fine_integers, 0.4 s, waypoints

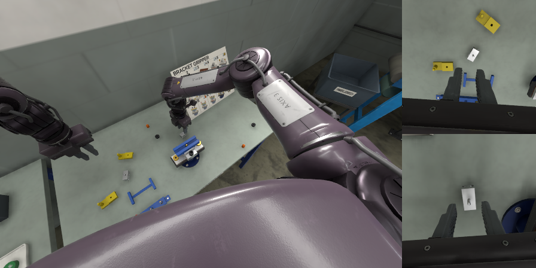R 562 -48 66, 0 0 -100, -88 -48 0, 38. L 432 303 231, 0 0 -100, 34 -94 0, 21. Base. Camera 124 -19 678, 52 -16 -84, -30 -96 0
56192,-4796,6623,-27045,15963,5,3781,43194,30291,23114,30929,5452,29,2081,0,0,0

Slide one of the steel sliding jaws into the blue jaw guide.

56232,-4846,2591,-27140,15849,22,3781,43185,30269,23119,30928,5450,27,2081,5,0,-3
